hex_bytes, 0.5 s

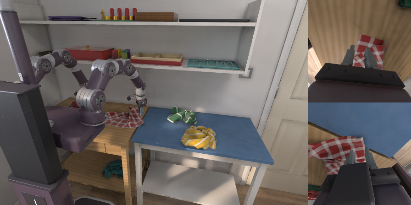R -95 630 1165, 0 100 1, 39 1 -92, 33. L -524 637 1228, 0 100 0, 35 0 94, 32. Base. Camera 1537, 0 42 91, 100 -1 0

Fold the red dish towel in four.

83A7EE9D87FF7FE7E3A638208699C080B7FF883A85800800800
